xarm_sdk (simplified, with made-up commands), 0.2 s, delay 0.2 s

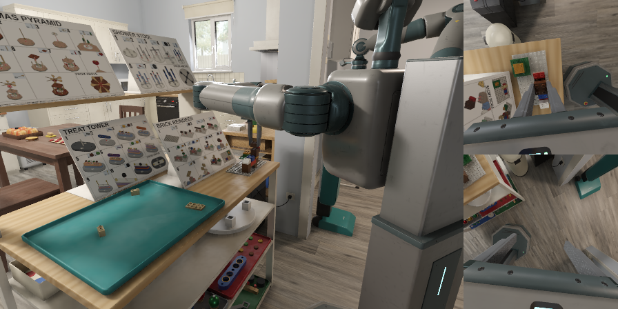R 460 -389 305, 0 0 -100, 0 -100 0, 128. L 654 42 126, 0 0 -100, -80 -60 0, 31. Base. Camera -431 671 458, 87 -40 -30, -42 -91 -1
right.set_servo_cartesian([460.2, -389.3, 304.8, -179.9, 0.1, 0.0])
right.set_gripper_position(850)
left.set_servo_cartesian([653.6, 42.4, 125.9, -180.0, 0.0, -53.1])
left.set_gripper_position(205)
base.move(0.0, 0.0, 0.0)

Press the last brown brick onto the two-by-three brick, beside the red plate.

right.set_servo_cartesian([460.2, -389.5, 304.7, -179.9, 0.1, 0.0])
left.set_servo_cartesian([652.8, 42.0, 123.6, -180.0, -0.1, -53.1])
left.set_gripper_position(1)
base.move(0.1, 0.0, 0.0)
